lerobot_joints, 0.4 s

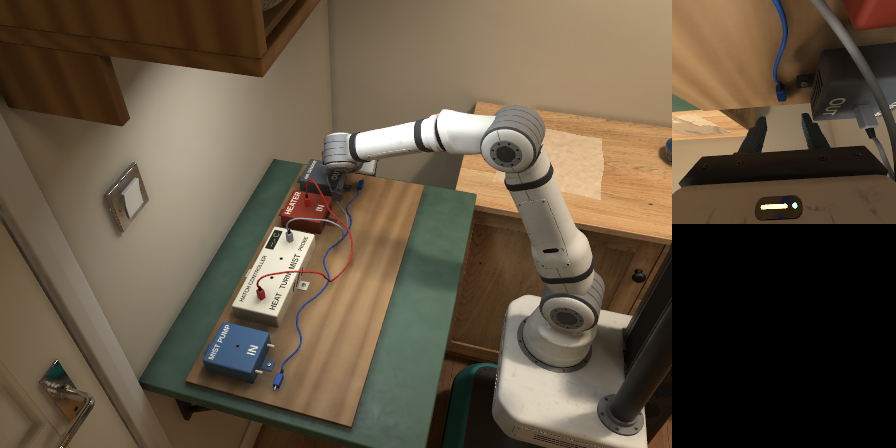R joints 9 23 94 -47 66 -77, 585 -234 62, -3 -67 -74, 100 -2 -2, 50. Torso joints 279. Camera 285 866 990, 23 -68 -70, -96 -29 -3
{"j1.pos": 9.1, "j2.pos": 23.0, "j3.pos": 94.2, "j4.pos": -47.0, "j5.pos": 65.9, "j6.pos": -77.1, "grip.pos": 45, "t1.pos": 278.7}

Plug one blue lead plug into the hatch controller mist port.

{"j1.pos": 8.5, "j2.pos": 23.3, "j3.pos": 96.8, "j4.pos": -47.6, "j5.pos": 63.4, "j6.pos": -75.4, "grip.pos": 20, "t1.pos": 278.7}
